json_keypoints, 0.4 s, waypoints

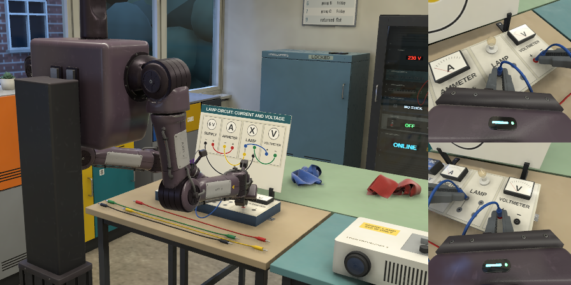R 598 -154 918, 72 31 -63, 40 -92 1, 11. L 621 -29 918, 62 -46 -63, -59 -81 0, 11. Base. Camera -906 -1023 1546, 81 54 -23, 56 -83 2
{"right": {"points": [511.7, -190.5, 993.2, 591.6, -139.6, 917.8, 603.9, -167.8, 918.2]}, "left": {"points": [545.7, 26.5, 994.0, 611.5, -41.3, 918.3, 629.7, -16.4, 918.2]}, "base": [0.0, 0.0, 0.000]}

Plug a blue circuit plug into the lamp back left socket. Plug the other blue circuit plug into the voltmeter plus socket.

{"right": {"points": [509.5, -191.3, 977.5, 590.8, -145.5, 901.4, 598.8, -163.8, 901.6]}, "left": {"points": [543.2, 28.6, 976.8, 611.0, -34.2, 899.7, 623.0, -17.9, 899.6]}}
